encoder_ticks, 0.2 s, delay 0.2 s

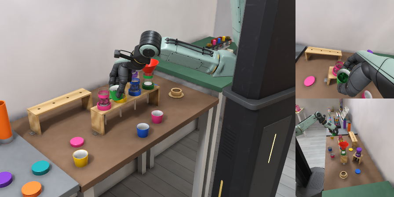R joints -59 -20 127 -32 -80 76, 343 256 215, 9 28 -96, 97 -23 2, 44, tips 20 23 148, 31 86 150, 8 87 150, -13 50 69. Torso joints 825. Camera -603 738 733, 74 -49 -47, -54 -84 2
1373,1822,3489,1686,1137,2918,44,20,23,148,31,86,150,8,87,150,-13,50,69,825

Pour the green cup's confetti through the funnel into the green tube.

1562,1872,3595,1788,1060,2627,29,20,34,147,30,82,149,8,82,149,-13,51,67,825
